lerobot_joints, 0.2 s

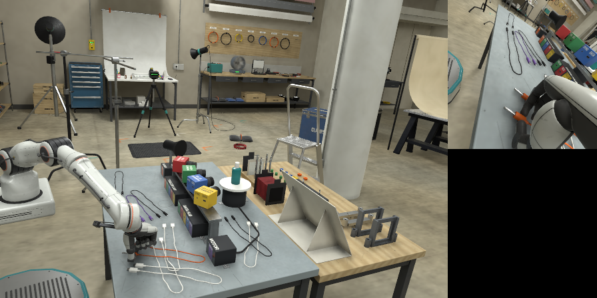R joints 67 63 50 -1 105 -159, 413 -552 -3, 1 0 -100, 62 78 0, 0, tips 25 50 154, 26 82 155, 9 61 100, -14 57 90, -30 56 80. Torso joints 474. Base. Camera 55 -1654 836, 53 79 -31, 84 -53 8
{"j1.pos": 66.9, "j2.pos": 63.5, "j3.pos": 50.1, "j4.pos": -0.6, "j5.pos": 104.6, "j6.pos": -159.2, "grip.pos": 0, "thumb_x.pos": 24.6, "thumb_y.pos": 49.9, "thumb_z.pos": 153.9, "index_x.pos": 26.2, "index_y.pos": 81.5, "index_z.pos": 155.5, "middle_x.pos": 9.0, "middle_y.pos": 60.7, "middle_z.pos": 100.1, "ring_x.pos": -13.9, "ring_y.pos": 57.2, "ring_z.pos": 89.5, "little_x.pos": -29.7, "little_y.pos": 55.8, "little_z.pos": 80.3, "t1.pos": 473.6, "forward.pos": 0.0, "left.pos": 0.0, "turn_left.pos": 0.0}

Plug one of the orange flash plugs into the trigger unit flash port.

{"j1.pos": 66.9, "j2.pos": 63.5, "j3.pos": 50.2, "j4.pos": -0.6, "j5.pos": 104.4, "j6.pos": -159.2, "grip.pos": 0, "thumb_x.pos": 25.1, "thumb_y.pos": 52.7, "thumb_z.pos": 153.1, "index_x.pos": 26.7, "index_y.pos": 79.1, "index_z.pos": 154.9, "middle_x.pos": 9.1, "middle_y.pos": 60.7, "middle_z.pos": 96.1, "ring_x.pos": -13.9, "ring_y.pos": 57.2, "ring_z.pos": 85.6, "little_x.pos": -28.8, "little_y.pos": 56.5, "little_z.pos": 77.2, "t1.pos": 473.5, "forward.pos": 0.0, "left.pos": 0.0, "turn_left.pos": 0.0}
